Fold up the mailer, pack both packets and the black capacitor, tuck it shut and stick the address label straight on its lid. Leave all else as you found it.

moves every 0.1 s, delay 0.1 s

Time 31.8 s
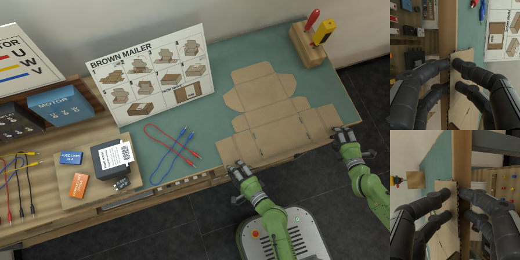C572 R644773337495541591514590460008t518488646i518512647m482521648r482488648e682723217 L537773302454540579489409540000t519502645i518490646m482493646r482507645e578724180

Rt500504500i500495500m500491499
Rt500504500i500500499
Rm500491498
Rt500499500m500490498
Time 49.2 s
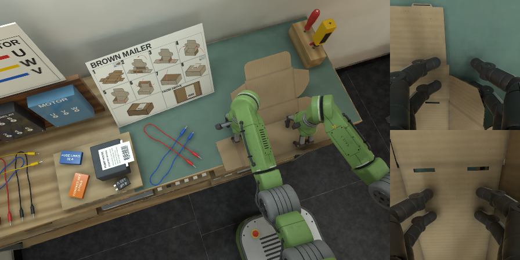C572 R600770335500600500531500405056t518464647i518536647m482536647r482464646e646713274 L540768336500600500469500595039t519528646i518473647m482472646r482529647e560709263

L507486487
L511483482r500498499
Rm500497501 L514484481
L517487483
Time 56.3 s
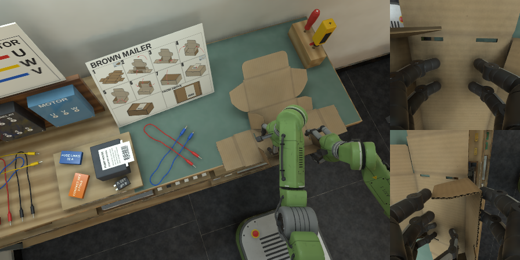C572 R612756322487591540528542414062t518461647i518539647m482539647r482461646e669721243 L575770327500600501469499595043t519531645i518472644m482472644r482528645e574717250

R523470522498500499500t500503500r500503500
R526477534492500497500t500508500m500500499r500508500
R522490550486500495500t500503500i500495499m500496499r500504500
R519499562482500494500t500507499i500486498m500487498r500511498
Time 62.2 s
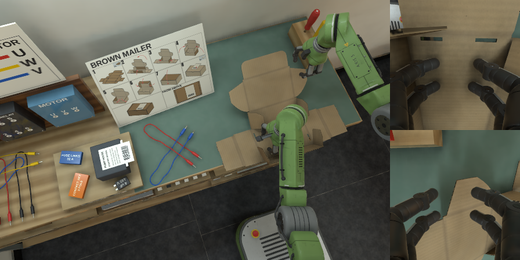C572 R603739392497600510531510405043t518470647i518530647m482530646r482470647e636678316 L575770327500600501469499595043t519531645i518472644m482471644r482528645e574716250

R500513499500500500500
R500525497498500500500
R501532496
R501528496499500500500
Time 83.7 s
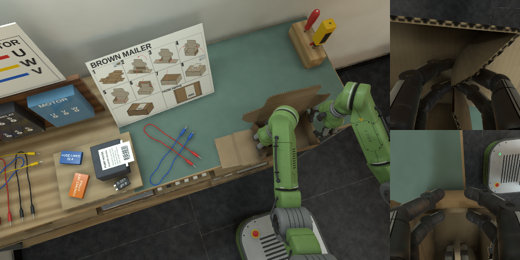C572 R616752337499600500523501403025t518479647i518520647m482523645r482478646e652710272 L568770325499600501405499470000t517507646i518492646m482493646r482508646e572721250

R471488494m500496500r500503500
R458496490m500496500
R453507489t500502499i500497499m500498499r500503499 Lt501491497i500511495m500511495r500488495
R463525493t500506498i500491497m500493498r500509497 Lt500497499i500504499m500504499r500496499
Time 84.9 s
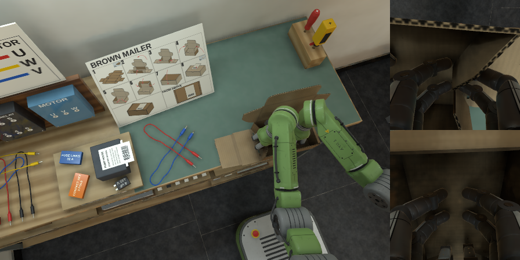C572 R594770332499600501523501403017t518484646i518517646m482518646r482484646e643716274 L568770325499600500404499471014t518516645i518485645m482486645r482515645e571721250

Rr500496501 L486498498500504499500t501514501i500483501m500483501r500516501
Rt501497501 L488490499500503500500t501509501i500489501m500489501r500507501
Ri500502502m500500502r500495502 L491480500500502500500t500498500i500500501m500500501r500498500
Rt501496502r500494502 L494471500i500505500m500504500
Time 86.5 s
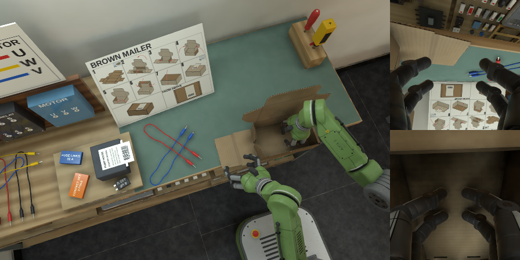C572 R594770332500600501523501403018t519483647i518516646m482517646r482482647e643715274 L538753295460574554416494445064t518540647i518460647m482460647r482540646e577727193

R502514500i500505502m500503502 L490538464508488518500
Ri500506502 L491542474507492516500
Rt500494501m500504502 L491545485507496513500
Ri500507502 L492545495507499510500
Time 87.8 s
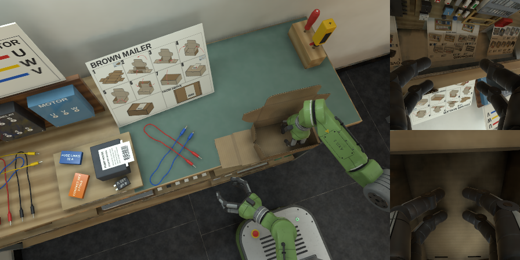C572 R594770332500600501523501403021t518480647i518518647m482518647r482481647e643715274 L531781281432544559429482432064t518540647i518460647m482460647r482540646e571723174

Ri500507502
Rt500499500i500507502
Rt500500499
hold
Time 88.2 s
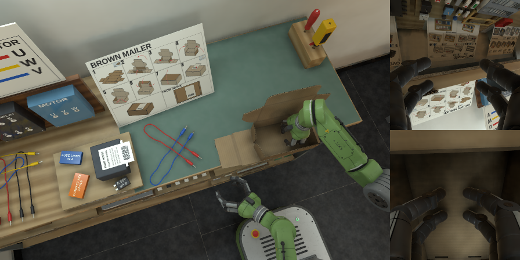C572 R594770332500600501523501403021t518481647i518518647m482519647r482481647e643715274 L531781281432544559429482432064t518540647i518460647m482460647r482540646e572723174

Rr500498501 L499501503
Rt500501500 L496502515501500501500
L493502528
Rr500499501 L492498531501500501500
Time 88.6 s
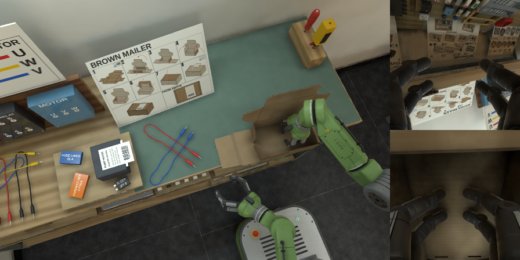C572 R594770332499600501523501403021t518481647i518518646m482519647r482481647e643715274 L531781282432544559429482432064t518540647i518460647m482460647r482540646e573724176

L493492525501501501500
L495483515499503501500
Rm500502501 L496475506498504502500t500498500i500502500m500501500r500498500
L497468507496506504500t500496500i500506500m500504500r500494500
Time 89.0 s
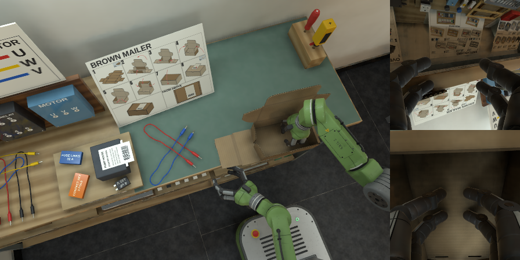C572 R594770332499600500523501403021t518482647i518519647m482519647r482481647e643715274 L528778293432542560428481433064t518540647i518460647m482462646r482540646e575727182

Rr500499500 L498469508493507506500t500499500i500502500m500499500r500499500
L500471510490510508500m500499500
Ri500506503m500501502r500500501 L501471511487512510500i500498500m500497500
Rr500500501 L503471512486513513500r500501500
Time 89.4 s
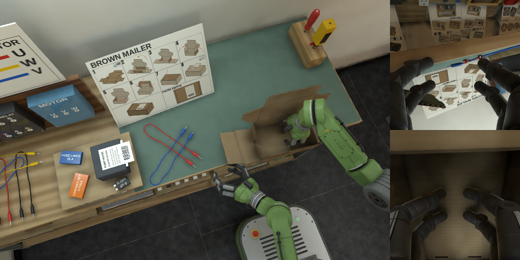C572 R594770332499600501523501403021t518482647i518519646m482519646r482481647e643715274 L528766295436543564423469444059t518538647i518463647m482463646r482538646e577725180

L505472513486514514500
Ri500506503r500501501 L509474512486514515500m500498501
L512475512486515517500
Rr500501500 L515476511485516517500
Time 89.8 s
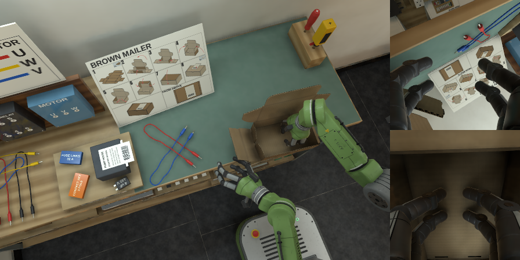C572 R594770332499600501523501403021t518482647i518518647m482519647r482481647e643715274 L530754299440544567423445468061t518539647i518462647m482461646r482538646e577725181

Rm500501501r500501500 L514478510486515516500
Ri500505502 L510484508491510511500m500501500
Rm500500501r500502500
hold
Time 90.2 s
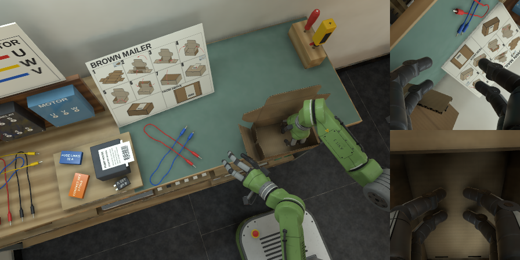C572 R594770332499600501523501403021t518482647i518518647m482519647r482481647e643715274 L536745303444544571434425494061t518539647i518461647m482460647r482538646e575724183

L499501501500500500500m500501499
L500502502t500502500i500498500m500499499r500502500
L507508506496505502500t500503500i500497500m500497499r500503500
Rr500503500 L515515511491510505500m500496500
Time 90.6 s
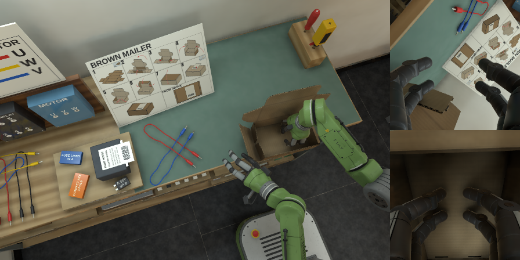C572 R594770332499600501523501403021t518482647i518519647m482519647r482481647e643715274 L536745303445544571435425495063t518540647i518461647m482461646r482539646e574724183

L519519514489513506500m500496500
Rm500499501 L520519515488515506500m500496500
L520516515487517508500
Rr500503499 L520510515487519511500
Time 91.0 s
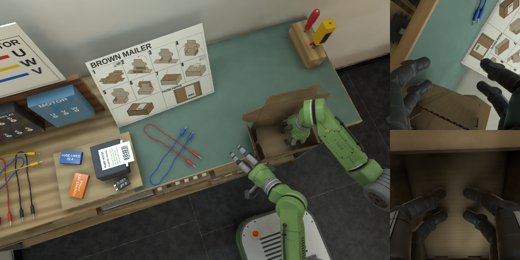C572 R594770332499600501523501403021t518482647i518519647m482519647r482481647e643715274 L544753308454551573443420520066t518541647i518459647m482458646r482541646e573725186

L519503514486521513500
Ri500504503r500503499 L519497514485523515500t500498500i500502500m500501500r500498500
Rr500501500 L517495512487523517500t500495500i500505500m500505500r500495500
Rt500501500i500505503r500499500 L515496509489522519500t500495500
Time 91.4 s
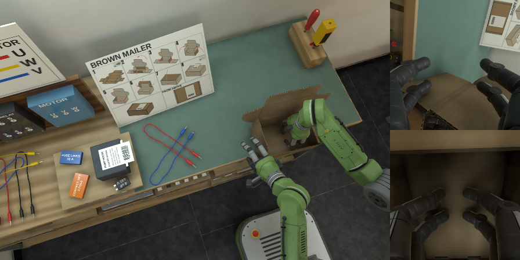C572 R594770332500600501523501403020t518481647i518518646m482518646r482484646e643715274 L552753314466557574471418550065t518540647i518460647m482458646r482540646e572726190

L514498506491522524500t500495500i500505500m500505500r500495500
L514499505492523528500t500495500i500505500m500506500r500495500
L512500503492524528500t500495500i500505500r500495500
Rt500502500 L511501502491523526500t500495500i500505500m500505500
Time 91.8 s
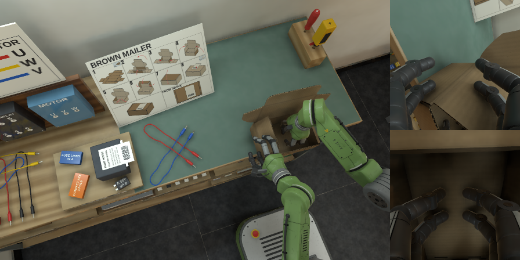C572 R594770332500600500523500403020t518481647i518518646m482518646r482483646e643715274 L558752316470556577519424562052t518534647i518466647m482465646r482536647e571726192

L509503502489523523500t500496500i500505500m500505500r500495500
L507505503487522519500t500495500i500505500m500505500r500495500
L505506505484522516500i500504500m500499500r500495500
Ri500506503 L504507506481520514500r500495500
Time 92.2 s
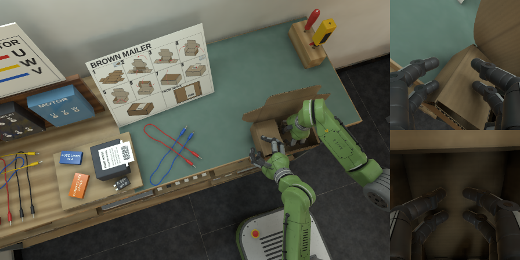C572 R594770332500600501523501403020t518481647i518518647m482518646r482483646e643715274 L562753317477560577559446560040t518528647i518471647m482470647r482534647e571725192

L503508507478519513500r500494500
L503509508476518512500t500497499i500503499m500505499r500496499
Rt501502499 L503510508475518511500t500493498i500509498m500511498r500491498
L502512508475517509500i500508498
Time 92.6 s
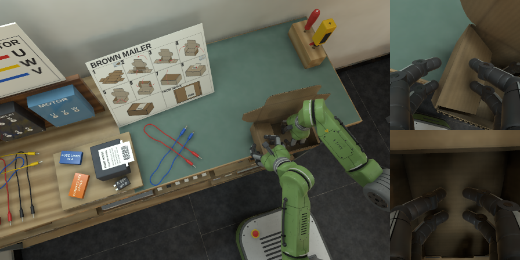C572 R594770332500600501523501403020t518482647i518518647m482518646r482483646e643715274 L564756319483578561582476553034t518525646i518475646m482470646r482530647e573725204

L502514508476516506500t500498500i500504500m500505500r500494499
Rt500500501 L502515508477514503500t500504501i500496501m500501501r500499500
Rt499499501i500507503 L502517508477513501500t500507502i500492502m500498501r500502501
L501518508477513500500t500502501i500498501m500499501
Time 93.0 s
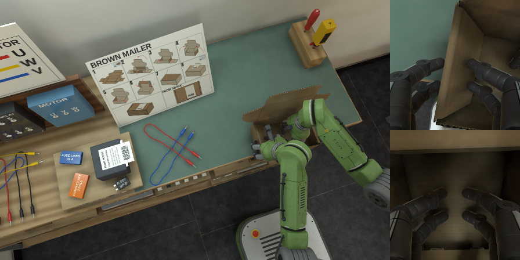C572 R594770332500600500523500403018t519483646i518517646m482517646r482483646e643715274 L565762320488593535593498537029t518523646i518477646m482473646r482526646e573723222

Rt499498500 L499514507483511498500t500493499i500510498m500509498r500492499
L497507504491507495500t500481493i500528490m500526491r500474491
Ri500507503 L496503501497504496500t500472487i500542478m500540481r500460481
Ri500508503 L497501501t500475486i500545473m500541477r500464480
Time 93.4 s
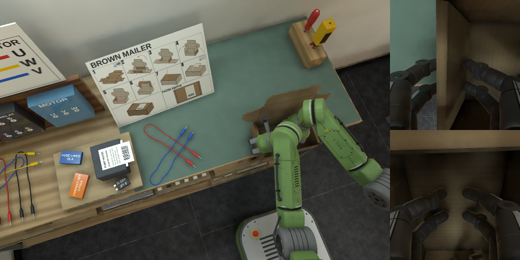C572 R594770332500600500523500403019t518482646i518518646m482518646r482483646e643715274 L564767322495598517597501525019t518515644i518480645m482479645r482516643e572719236

Rr500499501 L499501501t500481490i500541475m500537479r500472485
Rt500499501m500501502 L502500502t500489494i500533480m500530482
L501500501m500529483
L500501501
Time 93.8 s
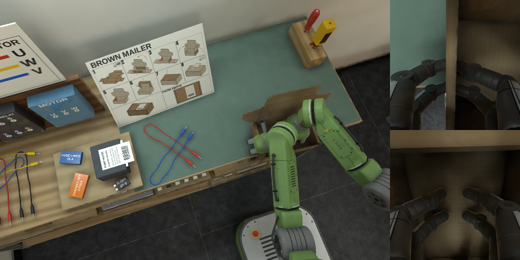C572 R593770332500600500524500403020t518482646i518518646m482518646r482483646e643715274 L562767321495599517597501524003t518506640i518487643m482487643r482506639e571719236

L499501501t500487493r500479488
L498502501
Rr500498501 L497502501
Rt501498500 L497503500
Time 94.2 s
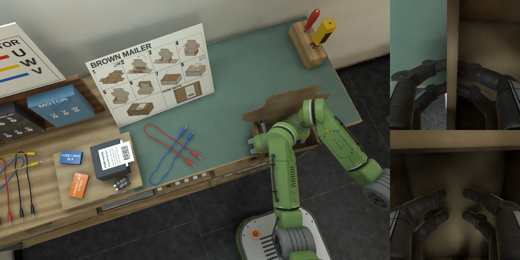C572 R593770332500600500523501403020t518482647i518518646m482518646r482483646e643715274 L562767321495598517597500524003t518506640i518488643m482487643r482506639e571719236

Lt500486492i500531481m500527484r500478487
hold
Rr500497500
Rm500502502r500497501
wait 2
R503498500t499495501i500514503m500508502r500492501
R503482502t499494501m500509502r500491501
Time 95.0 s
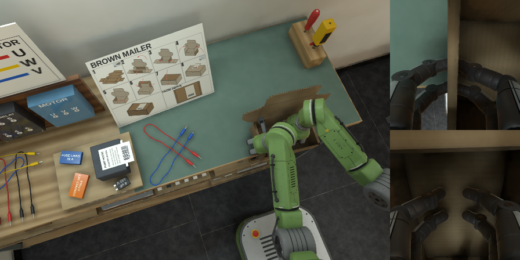C572 R593770332499600500523500403021t519481646i518518646m482518647r482482646e643715274 L562767321496598517597500524003t518507640i518488643m482488643r482507639e571719235

R502467505t500496500i500512502r500494500
R503459506t500500499i500498499m500501499r500500499
R508458505i500493497m500498498r500502499 Li500530483m500527485
R513459506t500501500 L496503499
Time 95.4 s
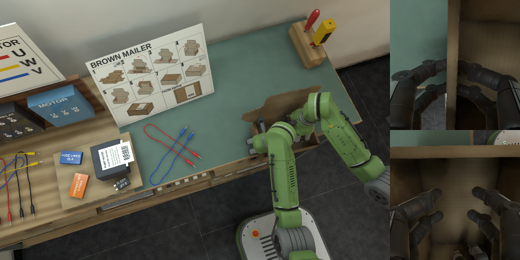C572 R595759334500600500523500403038t518476647i518531649m482525648r482475647e642711275 L562767321496598517597500523003t518507640i518488643m482488643r482507639e571719235

R518459507i500496499 L485503498500499500500
R523459509i500498500r500501500e507471504 L472503497500498500500e497502500
R533466515500499500500e505481503 L464503496500498500500e492502502
R543475521501498500500 L463503496500498500500t500484491r500478487
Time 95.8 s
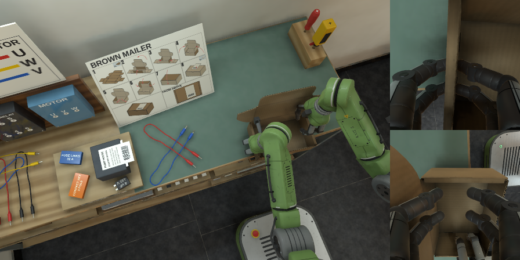C572 R602742337499600501523501403030t518477647i518524647m482523646r482476646e644702277 L556767321496598517597500524002t518507640i518489643m482487643r482506639e570719235

R550481525502498500500 L461502496500498501500t500486493i500531480m500529482r500479489
R552481526502498500500 L463503496500497501500
R551481525502498500500 L463503496
R551481525502498499500 L463502495500498501500
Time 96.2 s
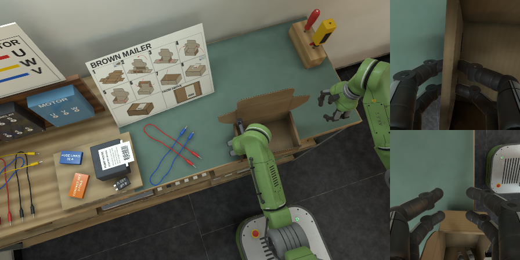C572 R621732347498600503526503403030t518477647i518523647m482523646r482477646e651698279 L542767320496598517596499526002t518508641i518489643m482487643r482506639e566719236

R550480525503498499500 L463503495499498501500
R550480525503498500500 L464502496499497500500
R550480525503498500500 L463502495500497500500t500484491i500529481m500527483r500478487
R547482524502498500500 L466502495t500487493i500523487m500521488r500483491
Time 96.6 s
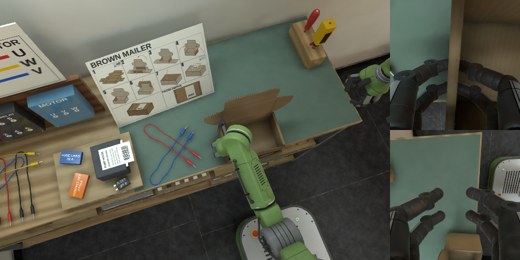C572 R642724358498600506529507404030t518477647i518523647m482523646r482477646e658692284 L527767319495599516596500529003t518509641i518490643m482488643r482507640e562718239

R530488515 L478502496t500495498i500508497m500508497r500494498
R512495505 L490503498500499501500t501500500i500499500m500499500r500499500
R500499498501500499500 Lt500501500i500499500m500499500r500501500
R498499498 Lt500501500i500499500m500498500
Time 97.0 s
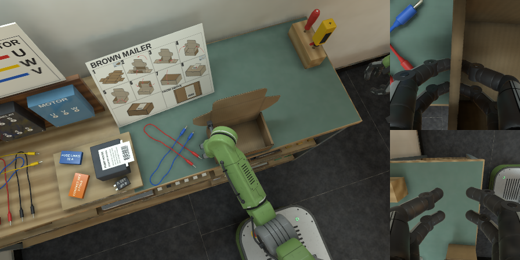C572 R655719365497600507530508405030t518477647i518523647m482523646r482477646e663687289 L518767318495598517595499530005t518510642i518489643m482488643r482509641e558717241

Lt500502500i500498500m500498500r500501500
hold
hold
L501496499
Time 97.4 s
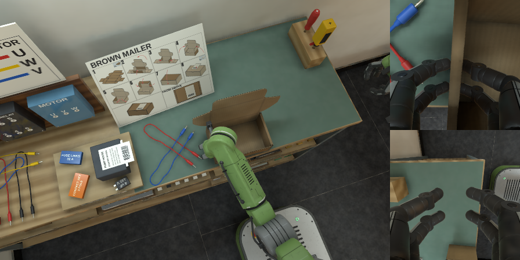C572 R655719365498600508531509405030t518477647i518523647m482523646r482477646e663688289 L518768318495599516595500531010t518513642i518487643m482485643r482511641e558717240

Re500489496 L501480499e500500501
L500463500t500499500
L499455501499500500500
L499458501498497499500t500500501i500498500m500499500r500501500
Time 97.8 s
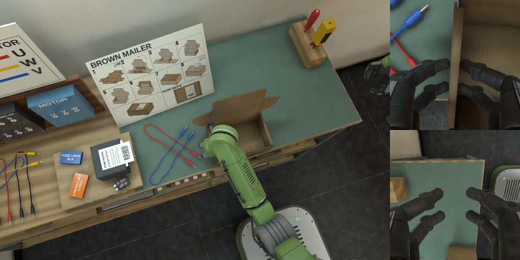C572 R655719365498600508531509405030t518477647i518523647m482523646r482477646e663685287 L518761318494598517595500531010t518513642i518486643m482485643r482511641e558716241

L498471502497482497500t500504502i500495501m500497501r500505502
L497485502497467496500t500507503i500494502m500495502r500508504
L496494501497462496500t500507503i500494502m500495502r500509504
L496498500498465497500t500506502i500495502m500496502r500507503
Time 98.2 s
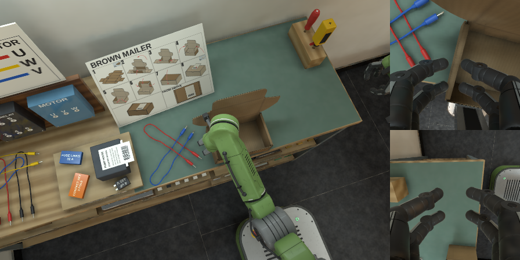C572 R655719365498600508530509405030t518477647i518523647m482523646r482477646e663685287 L517749318494599512585498553017t518516644i518482644m482482644r482515643e556711246

L497499500499468497500m500497501
L497499500498467497500m500498501
L496498500498459496500t500501501r500502501
L495498500497451495500t500501501
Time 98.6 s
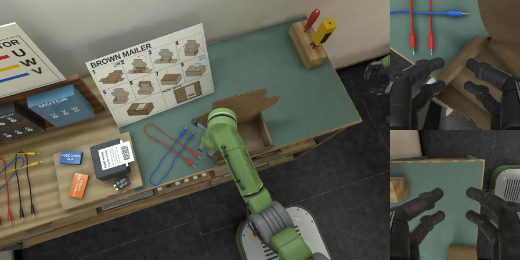C572 R655719365498600508530509405030t518477647i518523647m482523646r482477646e663685287 L515748319494600507550497587028t518522646i518478646m482478646r482522646e554710250

L494499501497447495500
L495499501497449495500
L497499500499467497500
L499498499500487499500
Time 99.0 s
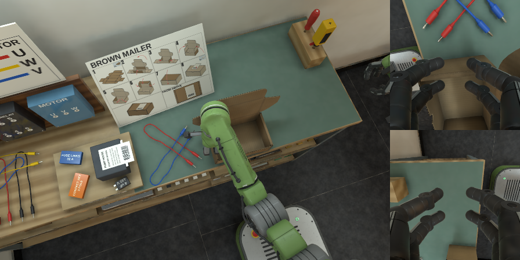C572 R655719365498600508530509405030t518477647i518523647m482523646r482477646e663685287 L513748319499600500480500598029t518523647i518478646m482478646r482523647e550708255

L500499498
hold
hold
hold
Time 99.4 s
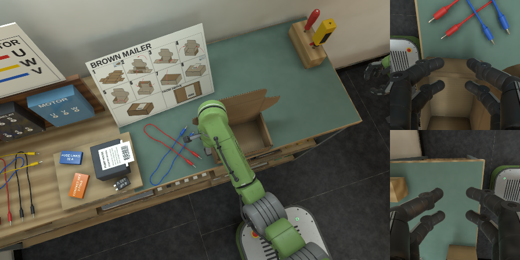C572 R655719364498600508530509405030t518477647i518523647m482523646r482477646e663685287 L513748319500600500469500595029t518523647i518478646m482478646r482523647e550708255

R500499498 L501499498
L501498497
R500498497 L501498497
hold
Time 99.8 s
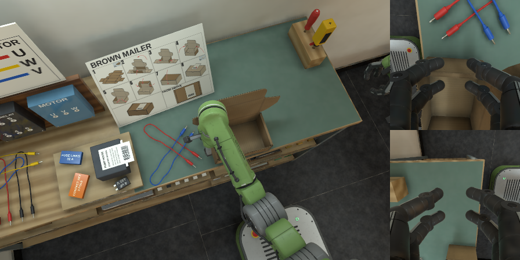C572 R655719364498600508530509405030t518477647i518523647m482523646r482477646e663685287 L513748319500600500469500595029t518523647i518478646m482478646r482523647e550708255

hold
L501499499
L501500499500501500500
L500503501500503500500
L500506502500505500500
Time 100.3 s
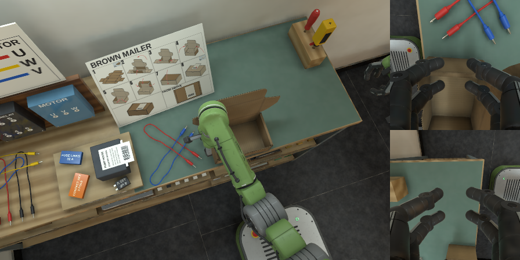C572 R655719364498600508530509405030t518477647i518523647m482523646r482477646e663685287 L513748319500600500470500595029t518523647i518478646m482478646r482523647e550708255

L500508501
L500509499
L500508499
L500507499
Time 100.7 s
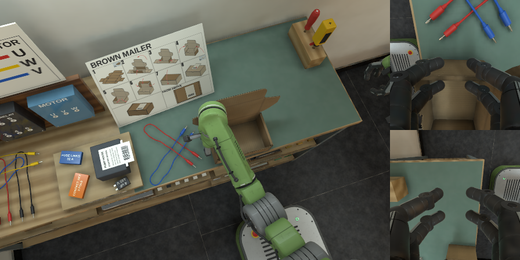C572 R655719364498600508530509405030t518477647i518523647m482523646r482477646e663685287 L513751320500600500474500597029t518523647i518478646m482478646r482523647e550710255

L501509498
R500500500 L500512498
L500515498m500500501
L500517498
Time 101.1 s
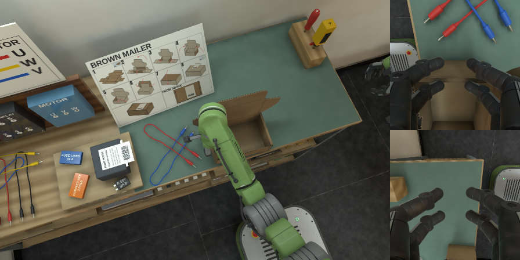C572 R655719364497600509530509405030t518477647i518523647m482523646r482477646e663685287 L513752320500600501474499597029t518523647i518478646m482477645r482522646e550710255

Lm500501502r500502502
L500515497
L500506497m500502503
L500495497499499501500t500504499i500496500m500498503r500507502
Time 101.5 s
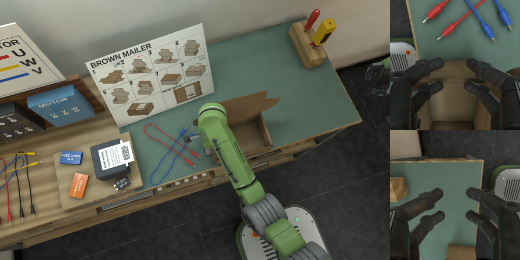C572 R655719364497600509530509405030t518477647i518523647m482523646r482477646e663685287 L513752320501600501474499597029t518523647i518478646m482476645r482522645e549710255

L499486494499492501500t500508500i500491500m500491503r500512502
L499479491501482502500i500492500m500490501
L499478485502470502500m500495499r500504499
L499480481502461502500
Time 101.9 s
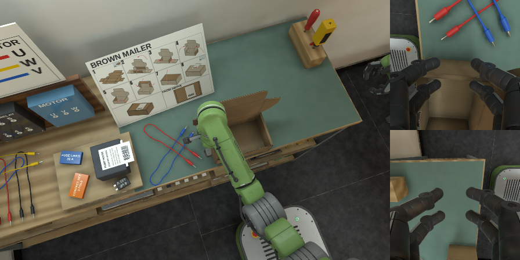C572 R654719365498600508530508405030t518477647i518523647m482523646r482477646e663685287 L512748319500600501463499593042t518529647i518471646m482470648r482532648e550709254

L498481481502457502500r500499499
L497484483502459501500r500499500
L497490490501473500500
hold
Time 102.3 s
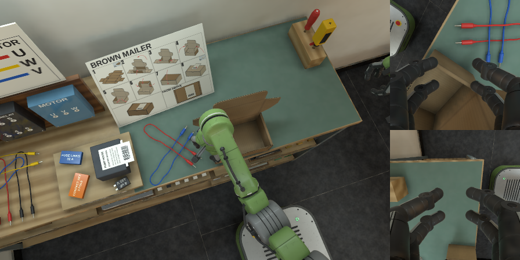C572 R655719364498600508530509405030t518477647i518523647m482523646r482477646e663685287 L512740311496600503418494558045t518531647i518469646m482469647r482531646e551709249

hold
hold
L501499498
B501505499
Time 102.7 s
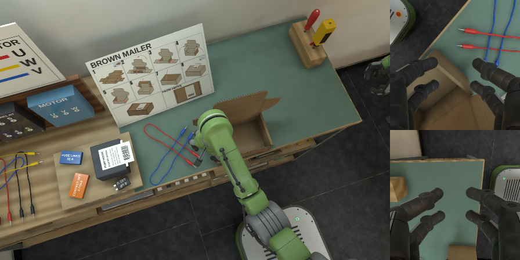C572 R654719364498600508530509405030t518477647i518523647m482523646r482477646e663685287 L511739311496600503413495550045t518531647i518469646m482469647r482531647e551708249

B502515499
B503527498
L495502499500500500500 B504537497
L494502498 B505546495
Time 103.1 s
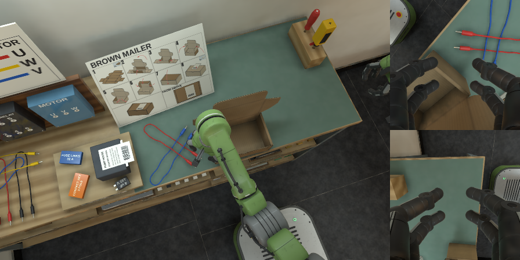C572 R651719363497600508530509405030t518477647i518523647m482523646r482477646e658685286 L508738310495600503414494550045t518531647i518469646m482469647r482531647e546708248

B506554495
B507559495
B507562494
B507563494
